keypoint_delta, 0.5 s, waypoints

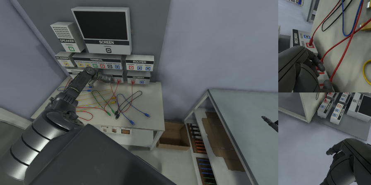R 535 345 131, 52 42 74, -82 0 57, 61, tips 13 -11 103, 13 89 104, 5 37 63, -9 34 56, -18 33 50. L -253 567 591, 3 87 49, -100 -1 8, 10, tips 14 -23 90, 14 -56 91, 6 -36 62, -8 -33 55, -18 -33 50. Base. Head 30 50. Camera 1498, 0 76 64, 100 0 0

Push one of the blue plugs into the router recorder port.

R500500499496499503503499498t500500500i501500500m500499500r500500500l500500500 L495423367514476538522475531t500500500i500500500m500500500r500500500l501500499 B500500500
